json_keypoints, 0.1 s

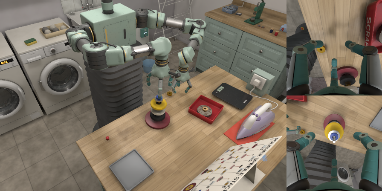R 494 4 253, 0 0 -100, -16 -99 0, 110, tips 0 -63 146, 54 32 147, -54 31 147. L 430 242 76, 0 0 -100, 89 45 0, 65, tips 0 41 146, 36 -20 146, -35 -20 147. Base. Camera 1085 -547 941, -59 44 -68, 60 80 0
{"right": {"points": [493.8, 3.7, 373.3, 504.4, 67.7, 253.4, 483.1, -60.1, 253.2], "thumb": [0.0, -62.7, 146.2], "index": [54.4, 31.8, 146.9], "middle": [-54.3, 31.3, 146.7]}, "left": {"points": [430.3, 242.8, 195.7, 468.3, 261.5, 75.6, 392.1, 223.0, 75.9], "thumb": [0.0, 40.7, 146.5], "index": [35.7, -20.4, 146.5], "middle": [-34.9, -20.0, 146.8]}, "base": [0.0, 0.0, 0.000]}

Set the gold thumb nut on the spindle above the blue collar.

{"right": {"points": [493.8, 3.6, 373.3, 504.5, 68.1, 253.5, 483.1, -60.4, 253.2], "thumb": [0.0, -63.5, 146.1], "index": [55.2, 31.8, 146.7], "middle": [-54.7, 31.4, 146.6]}, "left": {"points": [408.1, 231.4, 195.2, 446.2, 250.1, 75.1, 369.7, 211.5, 75.4], "thumb": [0.0, 41.1, 146.8], "index": [35.9, -20.9, 146.7], "middle": [-35.0, -20.1, 146.8]}, "base": [0.1, -0.2, 0.000]}
